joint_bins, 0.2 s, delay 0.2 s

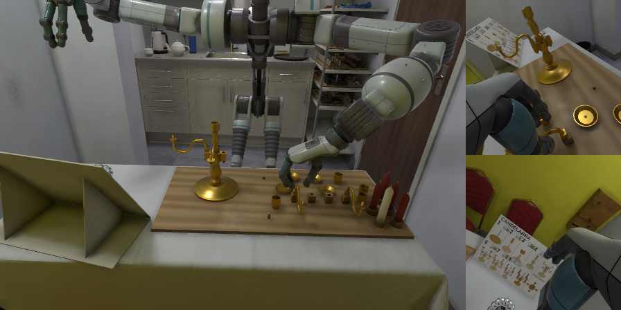R joints 33 97 14 113 89 -73 26, 604 -509 486, 0 0 -100, 100 0 0, 119, tips 21 -14 152, 30 130 154, 6 130 155. L joints 114 52 -109 96 123 -48 -56, 674 187 106, -12 -2 -99, -14 99 0, 26, tips 22 -35 153, 34 -81 155, 9 -81 154. Torso joints 451. Base. Camera 1419 96 565, -88 -14 -46, -16 99 1

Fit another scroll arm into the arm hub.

127 129 128 128 128 129 128 255 128 128 128 128 128 128 128 128 128 127 128 128 127 128 128 127 27 128 126 128 128 130 128 128 130 128 128 128 128 128
